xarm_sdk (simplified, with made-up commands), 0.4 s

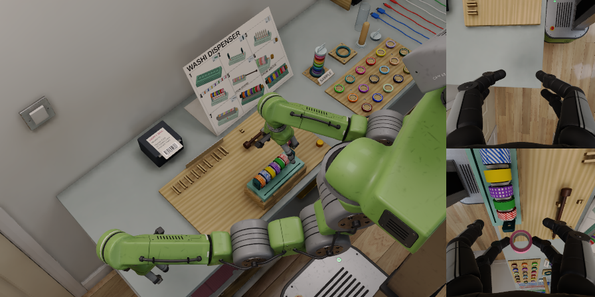R 448 -27 153, 2 -22 -97, 100 -3 3, 99, tips 18 -70 146, 18 45 147, -18 27 147, -18 -26 147. L 405 533 215, 9 -24 -97, -100 -1 -9, 49, tips 18 33 146, 18 -33 147, -18 -66 146, -18 46 147. Base. Camera -86 640 1462, 42 -33 -84, -68 -74 -5
right.set_servo_cartesian([448.4, -27.4, 153.2, 178.5, 12.8, 88.2])
right.set_gripper_position(666)
right.move_thumb(18.4, -69.5, 146.5)
right.move_index(18.4, 45.3, 146.9)
right.move_middle(-18.4, 26.8, 147.3)
right.move_ring(-18.4, -26.3, 147.3)
left.set_servo_cartesian([405.3, 533.5, 214.9, -174.8, -14.0, -90.8])
left.set_gripper_position(333)
left.move_thumb(18.5, 32.6, 146.4)
left.move_index(18.4, -32.8, 146.7)
left.move_middle(-18.4, -65.8, 146.3)
left.move_ring(-18.4, 46.1, 146.5)
base.move(0.0, 0.0, 0.0)

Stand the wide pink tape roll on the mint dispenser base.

right.set_servo_cartesian([423.0, -14.4, 135.0, 179.7, 33.0, 90.5])
right.set_gripper_position(669)
right.move_thumb(18.4, -69.1, 147.0)
right.move_index(18.4, 45.6, 147.0)
right.move_middle(-18.4, 14.8, 144.4)
right.move_ring(-18.4, -13.7, 144.4)
left.set_servo_cartesian([405.0, 533.5, 214.8, -174.7, -14.1, -90.8])
left.set_gripper_position(332)
left.move_thumb(18.5, 32.5, 146.4)
left.move_index(18.4, -33.3, 146.4)
left.move_ring(-18.4, 46.2, 146.5)
base.move(0.0, 0.1, 0.0)
